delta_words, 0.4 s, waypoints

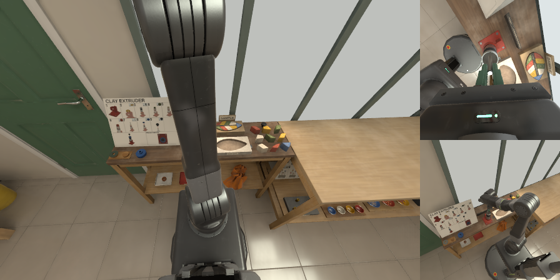R -80 467 540, 0 100 0, 36 0 93, 11. Base. Camera 717, 0 75 66, 100 0 0

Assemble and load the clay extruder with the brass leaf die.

R near 1 open 19
